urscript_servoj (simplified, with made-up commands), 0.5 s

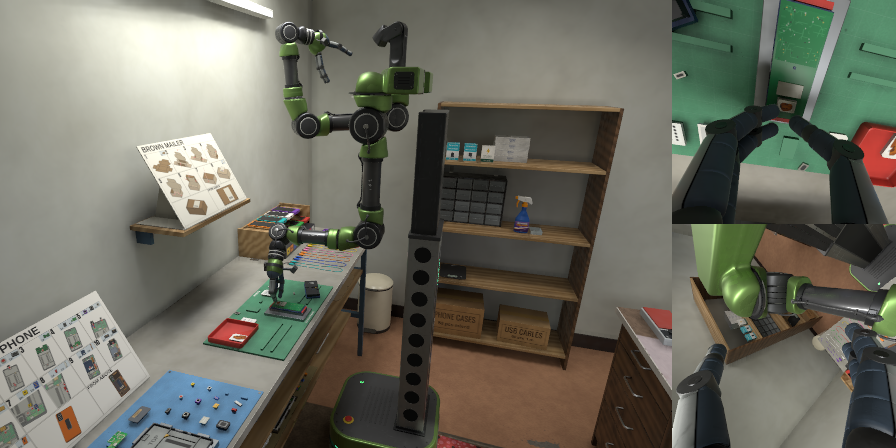R joints -34 80 95 7 100 -3, 306 -111 1761, -57 -42 -71, 50 51 -70, 126, tips 0 -75 146, 12 74 147, -12 74 147. L joints 2 -8 97 -40 -92 -87, 414 301 923, 0 1 -100, -10 99 1, 10, tips 0 14 145, 12 -13 147, -12 -13 146. Torso joints 823. Base. Camera -202 1627 1694, 26 -91 -31, -96 -28 2
right: servoj([-0.5943, 1.3918, 1.6618, 0.1208, 1.7537, -0.0568])
right: rq_move(0)
right: set_thumb([0.000, -0.075, 0.146])
right: set_index([0.012, 0.074, 0.147])
right: set_middle([-0.012, 0.074, 0.147])
left: servoj([0.0407, -0.1347, 1.6990, -0.6972, -1.5970, -1.5148])
left: rq_move(234)
left: set_thumb([0.000, 0.014, 0.145])
left: set_index([0.012, -0.013, 0.147])
left: set_middle([-0.012, -0.013, 0.146])
set_torso([0.823])
set_base([0.000, 0.000, 0.0000])

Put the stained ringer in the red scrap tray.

left: servoj([0.0401, -0.1417, 1.6677, -0.6968, -1.5681, -1.4895])
left: rq_move(233)
left: set_thumb([0.000, 0.015, 0.145])
left: set_index([0.012, -0.014, 0.147])
left: set_middle([-0.012, -0.014, 0.147])
set_base([0.000, 0.000, -0.0003])
